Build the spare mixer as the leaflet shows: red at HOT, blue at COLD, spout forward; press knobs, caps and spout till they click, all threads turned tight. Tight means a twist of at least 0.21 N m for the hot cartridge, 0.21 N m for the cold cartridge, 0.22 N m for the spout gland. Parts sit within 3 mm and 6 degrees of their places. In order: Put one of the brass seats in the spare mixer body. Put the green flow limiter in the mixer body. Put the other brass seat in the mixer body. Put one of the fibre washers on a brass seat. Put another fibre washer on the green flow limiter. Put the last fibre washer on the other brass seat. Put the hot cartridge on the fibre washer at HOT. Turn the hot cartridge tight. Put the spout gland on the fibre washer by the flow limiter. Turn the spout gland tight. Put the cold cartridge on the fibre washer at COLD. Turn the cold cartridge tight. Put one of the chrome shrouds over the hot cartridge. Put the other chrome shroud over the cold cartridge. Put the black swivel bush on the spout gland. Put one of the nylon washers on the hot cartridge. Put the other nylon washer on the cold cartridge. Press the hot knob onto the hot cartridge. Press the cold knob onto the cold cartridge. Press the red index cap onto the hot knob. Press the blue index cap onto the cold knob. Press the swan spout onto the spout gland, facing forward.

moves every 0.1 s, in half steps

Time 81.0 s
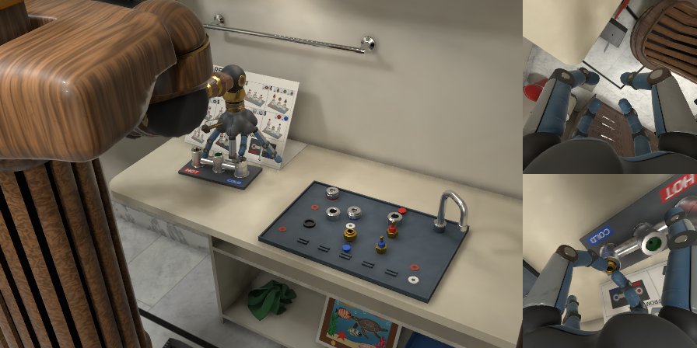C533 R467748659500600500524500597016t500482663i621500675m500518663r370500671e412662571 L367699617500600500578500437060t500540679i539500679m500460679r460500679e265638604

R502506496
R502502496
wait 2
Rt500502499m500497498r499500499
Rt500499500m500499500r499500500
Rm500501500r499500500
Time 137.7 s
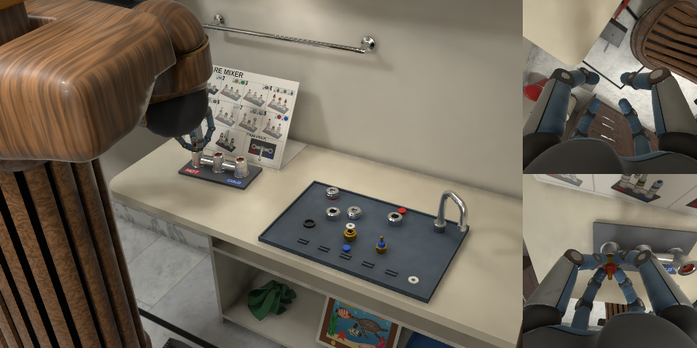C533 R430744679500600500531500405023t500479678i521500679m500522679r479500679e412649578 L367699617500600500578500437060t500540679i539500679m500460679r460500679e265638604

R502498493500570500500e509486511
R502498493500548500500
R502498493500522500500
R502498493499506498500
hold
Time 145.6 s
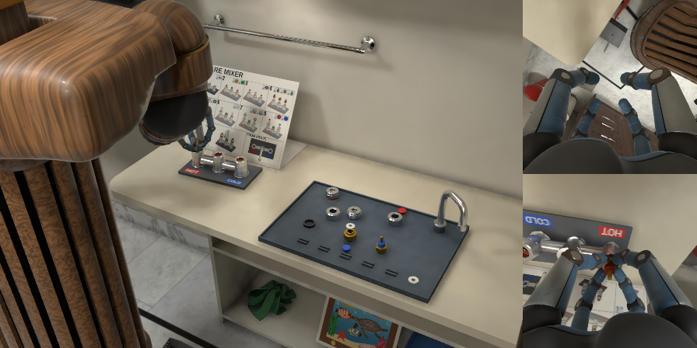C533 R429744678500600500465500594023t500479678i521499679m500521678r478501678e427669573 L367699617500600500578500437060t500540679i539500679m500460679r460500679e265638604

R502494496500598500500
R502494496500598500500e489478509
R502494496500598500500
R502494496499598498500
R502494496499596498500
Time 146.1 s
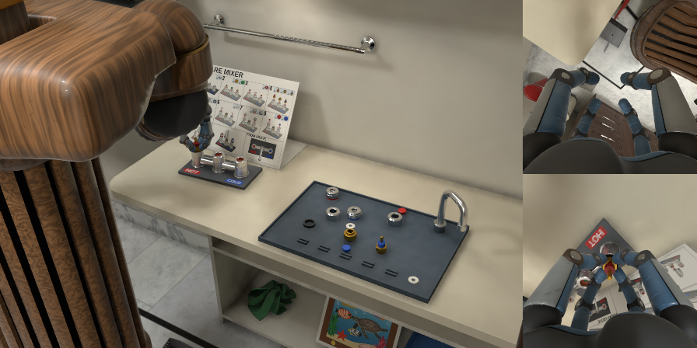C533 R429744679500600500554500584023t500479678i521499679m500521678r478501678e424666574 L367699617500600500578500437060t500540679i539500679m500460679r460500679e265638604

R503494495500596500500t500518490i471504482r527497483
R503494495502598499500
R503494495502598499500
R502494496500598500500
R502494496500598500500e496478511
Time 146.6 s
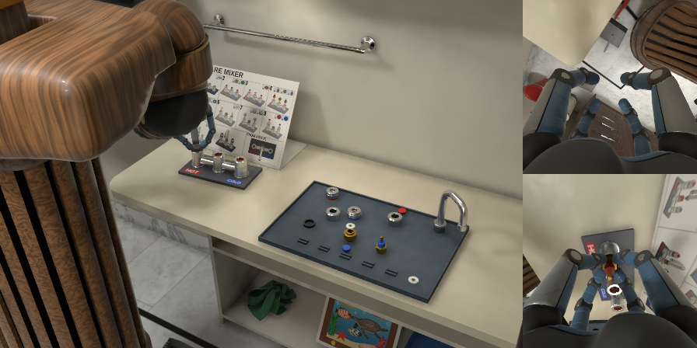C533 R430744679500600500600500506023t500479678i521499679m500521678r478500678e422664574 L367699617500600500578500437060t500540679i539500679m500460679r460500679e265638604

R502494496500598500500
R501494494500596500500
R501494494500596500500
R501494494500598500500
R501494494500598500500
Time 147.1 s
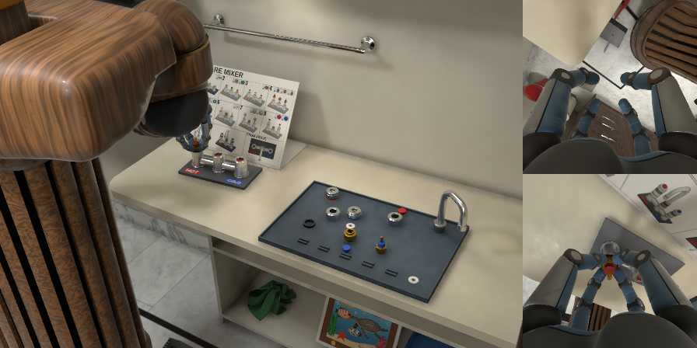C533 R430744679500600500564500423023t500479678i521499679m500521678r478500678e419662574 L367699617500600500578500437060t500540679i539500679m500460679r460500679e265638604

R501494494500586500500
R502494496500568500500e500482510
R502494496500544500500
hold
R500494497499504498500
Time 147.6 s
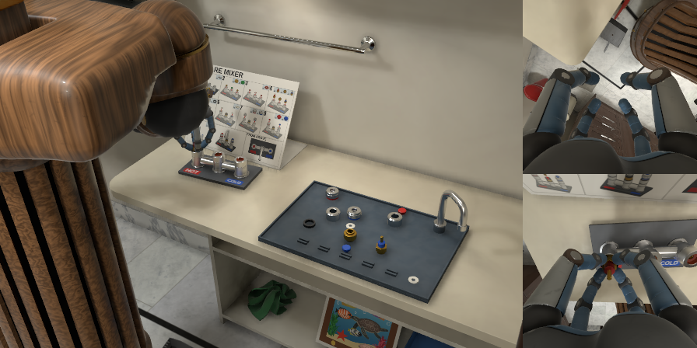C533 R430745678500600500525500403023t500479678i521499679m500521678r478500678e417660575 L367699617500600500578500437060t500540679i539500679m500460679r460500679e265638604

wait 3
Ri472505482m502472482r528496483
hold
R502492496
hold
hold
Rt500509495i485503492m501485492r515498492
Rt500499500i499500500m500499500r501500500
R499492496i501500500m500501500r499500500
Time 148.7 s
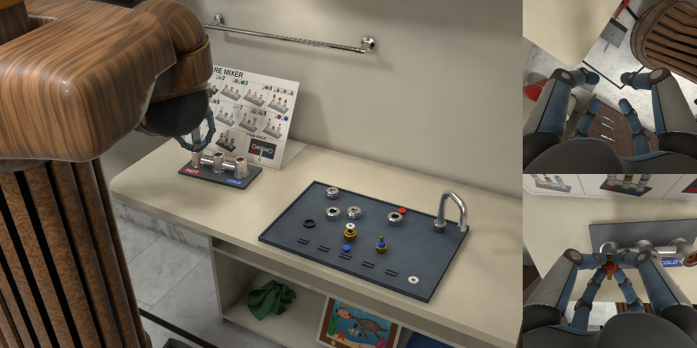C533 R430744678500600500525500403025t500478678i521499679m500522679r477500679e418660575 L367699617500600500578500437060t500540679i539500679m500460679r460500679e265638604

Rt500499500i501500500m500501500r499500500
Rt500499499i501500499m500501499r499500499
Rt500498499i502500499m500502499r498500499
R502498496t500495500i506501499m500505499r495500500
Rm500505500r496500500
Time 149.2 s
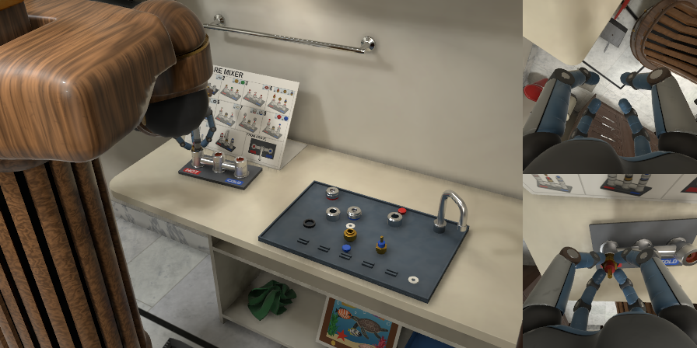C533 R430744678500600500525500403032t500474678i525499679m499525678r474500678e417659575 L367699617500600500578500437060t500540679i539500679m500460679r460500679e265638604

Rt500497501r497500501
hold
R502498496501484502500
R502498496501458502500
R500498497500434500500
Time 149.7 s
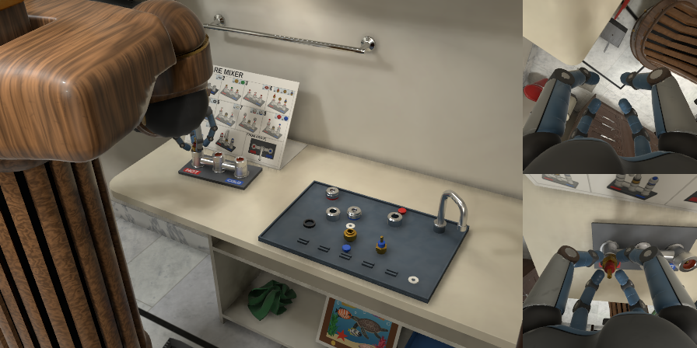C533 R430744678500600500539500408038t500471679i529500678m499529678r471500679e418660575 L367699617500600500578500437060t500540679i539500679m500460679r460500679e265638604

R502498496502416499500e524514504
R501498494500406500500
R501500494500404500500
R502498496500404500500
R502498496500404500500
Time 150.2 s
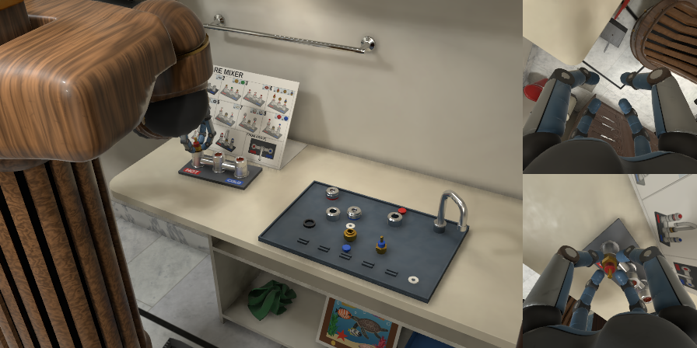C533 R430744678501600500596499470038t500471679i529500678m499529678r471500679e421664574 L367699617500600500578500437060t500540679i539500679m500460679r460500679e265638604

R500496497501402502500
R502498496498402501500
R502500496498404501500
R503498497500404500500
R502498496500404500500e509498505
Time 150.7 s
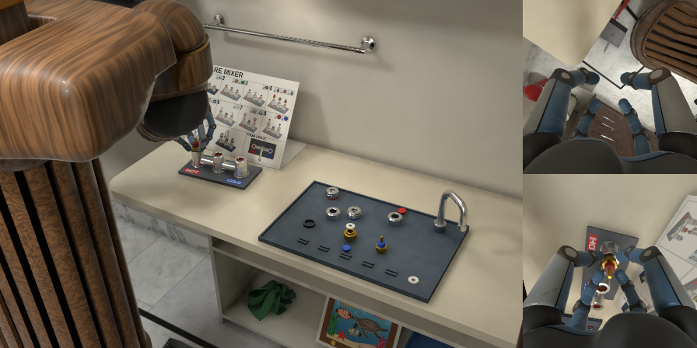C533 R430744679501600500581499559038t500471679i529500678m499529678r471500679e425667574 L367699617500600500578500437060t500540679i539500679m500460679r460500679e265638604

R502496496500404500500
R499496496500402500500
R500498497498402501500
R503498497498404501500
R503498497501404502500
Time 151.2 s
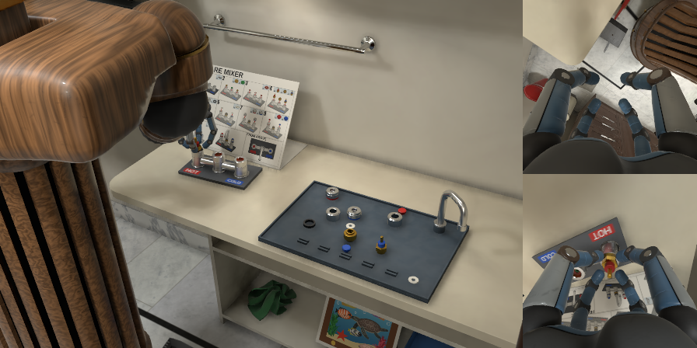C533 R430744679500600500501500600038t500471679i529500679m499529678r471500679e428668574 L367699617500600500578500437060t500540679i539500679m500460679r460500679e265638604

R501498494501404502500
R502498496500404500500
R502498496500404500500e513490510
R502498496500402500500
R500496497500402500500
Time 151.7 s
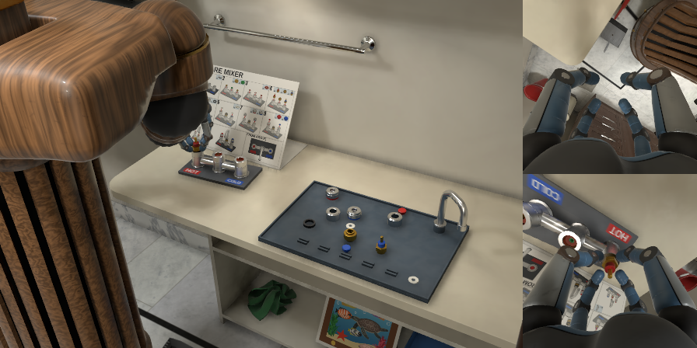C533 R430744678500600500420500560038t500471679i529500679m499529678r471500679e431670573 L367699617500600500578500437060t500540679i539500679m500460679r460500679e265638604

R502498496500404500500
R500498497500404500500
R502498496500404500500
R502496496500404500500
R502498496501404502500
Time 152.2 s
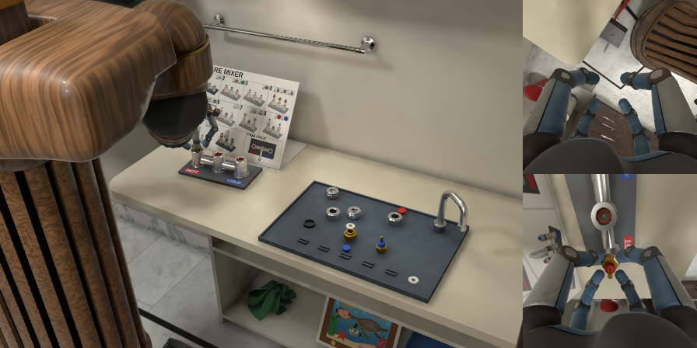C533 R430744678501600500404501473038t500471679i529500679m499529678r471500679e435672574 L367699617500600500578500437060t500540679i539500679m500460679r460500679e265638604

R502498496501404502500e509496508
R500498497500402500500
R499496498500404500500
R502498496500420500500
R503498495500440500500
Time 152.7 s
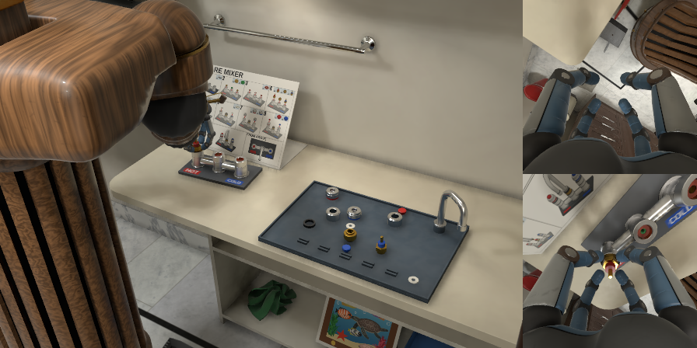C533 R430744679501600500460500408038t500471679i529500679m499529678r471500679e438672574 L367699617500600500578500437060t500540679i539500679m500460679r460500679e265638603

R502498496501466502500
hold
R500498497500500500500
hold
hold
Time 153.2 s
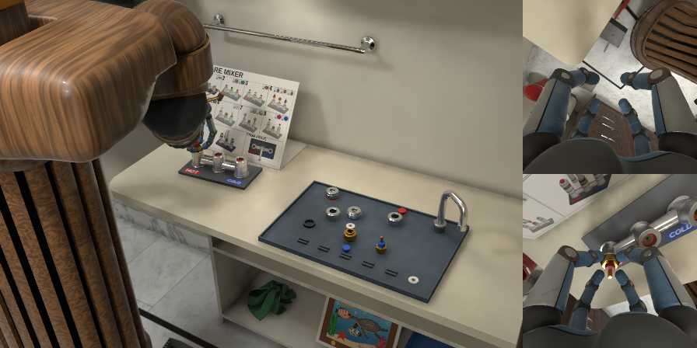C533 R430744679500600500474500403038t500471679i529500679m499529678r471500679e439672574 L367699617500600500578500437060t500540679i539500679m500460679r460500679e265638603

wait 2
R502498496
R502500496
R502500496
hold
R502498496
hold
Rt500505500i496500500m501496500r506500500
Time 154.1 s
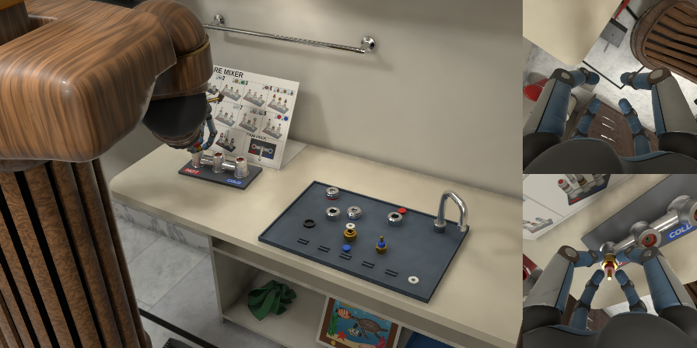C533 R430744678500600500474500404038t500471679i529500679m499529678r471500679e439673574 L367699617500600500578500437060t500540679i539500679m500460679r460500679e265638604

hold
Rt500505500i496500500m500496500r506500499
Rt500505500i495500500m500496500r506500499
Rt500505500m500496500r501500499
Rt500500499i495500500m500495500
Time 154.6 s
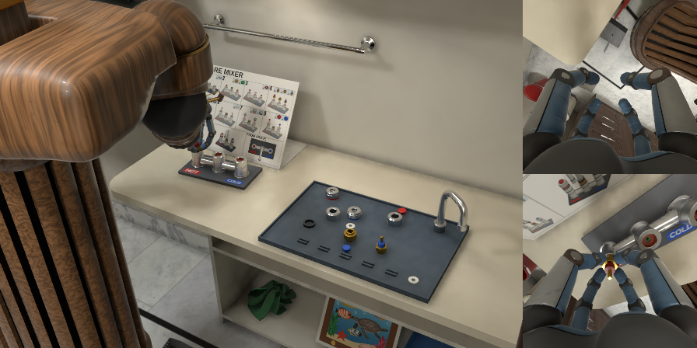C533 R430744679500600500474500404027t500477680i524500679m500524679r476500679e439673574 L367699617500600500578500437060t500540679i539500679m500460679r460500679e265638603

Rt500502499i499500500m500499500r503500499
Rt500509495i490500494m500490494r513500494
Rt500516492i482500489m500481489r522500489
Rt500517491i479500488m500479488r523500487
R502496496500512500500t500517491i479499488m499478488r524500487
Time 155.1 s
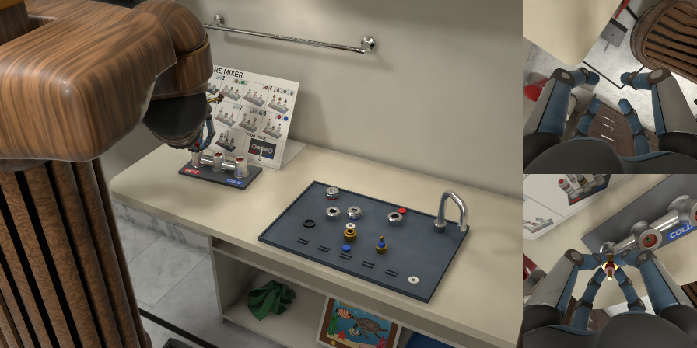C533 R430744679500600500473500404024t500479679i521501678m501522678r478500678e439673574 L367699617500600500578500437060t500540679i539500679m500460679r460500679e265638604

R502496496500536500500m499478487r523500487
R502496496500562500500t500518490i476499486m499476485r526500485
R501496494500582500500t500520489i474499484m498473483r528500483
R501496494500592500500
R502496496500596500500i474498484e481486505
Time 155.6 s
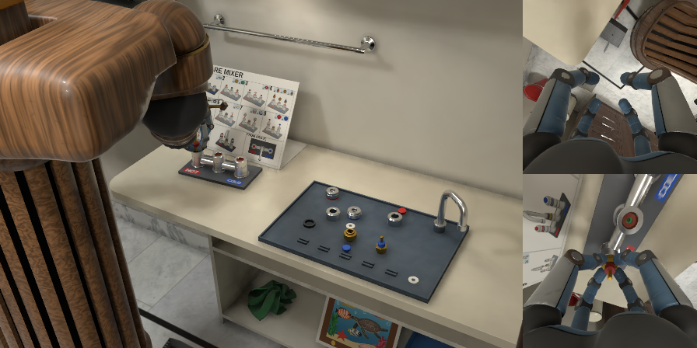C533 R430744678500600500417500444023t500480678i521501678m501522678r478500678e437672573 L367699617500600500578500437060t500540679i539500679m500460679r460500679e265638604

R502496496500598500500
R499496496500596500500
R500496497500596500500
R500496497500596500500
R500496497500596500500
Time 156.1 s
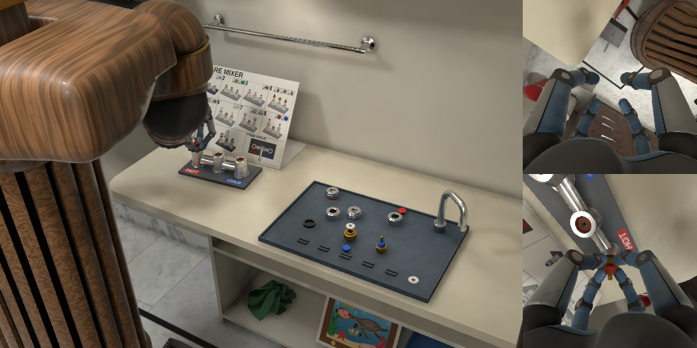C533 R430745678500600500405500532023t500480679i521501678m501522678r479500678e433672573 L367699617500600500578500437060t500540679i539500679m500460679r460500679e265638604

R500496497500598500500
R500496497500598500500
R500496497500596500500e488480507
R503496497500596500500
R503496497500598500500
